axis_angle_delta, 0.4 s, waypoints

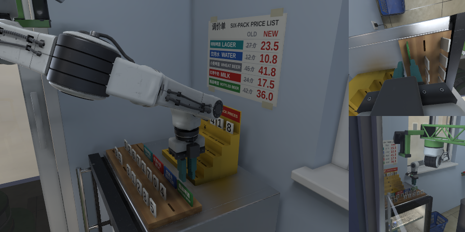R 782 -159 96, 1 0 -100, -100 -6 -1, 21. Base. Camera 490 -752 492, 37 88 -30, 92 -40 -1

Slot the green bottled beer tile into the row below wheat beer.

position: -0.7 -0.3 -1.4; rotation: 0.13 0.99 -0.07 0.2
base: 0.0 0.0 0.0
